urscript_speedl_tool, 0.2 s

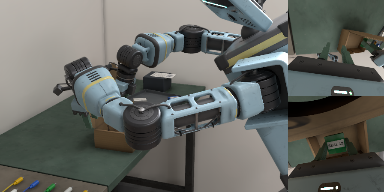R -100 565 1618, -23 97 10, 39 -1 92, 54. L -175 531 1413, 9 90 43, 34 -43 83, 36. Base. Camera 680, 0 30 95, 100 1 0

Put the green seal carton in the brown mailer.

speedl(in_tool([-0.014, -0.162, 0.120, 0.03, -0.02, -0.16]), a=5) # right
rq_move(134) # right
speedl(in_tool([0.000, 0.000, 0.000, 0.00, 0.00, 0.00]), a=5) # left
rq_move(171) # left
set_base([0.000, 0.000, 0.00])
